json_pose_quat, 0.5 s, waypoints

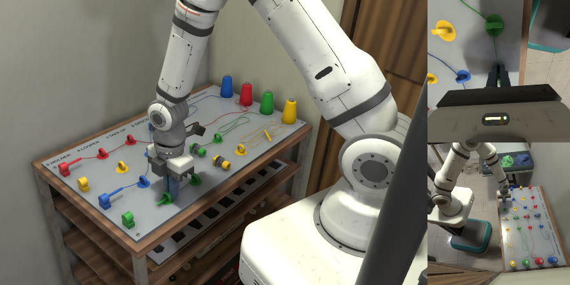R 435 200 17, 0 0 -100, -96 -27 0, 6. Base. Camera -237 520 649, 70 -46 -55, -53 -85 2
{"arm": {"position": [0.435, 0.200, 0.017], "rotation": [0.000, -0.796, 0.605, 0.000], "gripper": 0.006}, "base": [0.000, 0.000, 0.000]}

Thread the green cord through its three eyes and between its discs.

{"arm": {"position": [0.433, 0.201, 0.017], "rotation": [0.001, -0.796, 0.605, 0.000], "gripper": 0.035}}
